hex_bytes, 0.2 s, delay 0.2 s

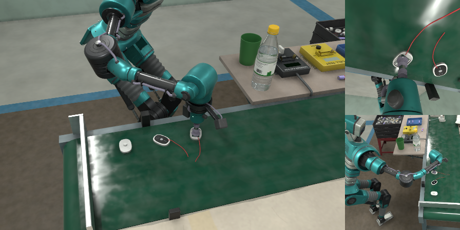R 73 627 644, 0 100 0, -67 0 -74, 0. Camera 632, 1 65 76, 100 -1 0

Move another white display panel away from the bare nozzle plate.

800800800800800800000
